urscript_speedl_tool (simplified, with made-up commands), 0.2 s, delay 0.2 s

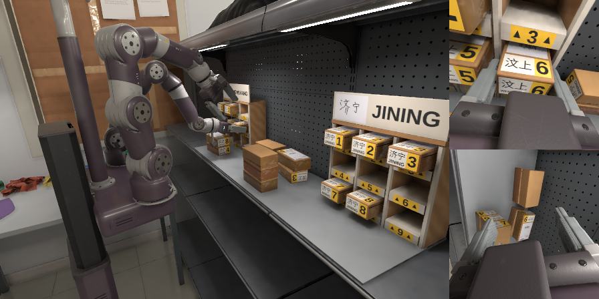R 3 153 981, 51 79 35, 53 -60 60, 91. L 55 294 1217, 88 25 41, 42 0 -91, 73. Base. Camera 423, -2 31 95, 100 6 0

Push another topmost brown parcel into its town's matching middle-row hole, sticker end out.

right: speedl(in_tool([0.000, 0.000, 0.000, 0.00, 0.00, 0.00]), a=5)
right: rq_move(8)
left: speedl(in_tool([-0.001, 0.001, 0.003, 0.00, 0.00, 0.00]), a=5)
left: rq_move(65)
set_base([0.000, 0.000, 0.00])
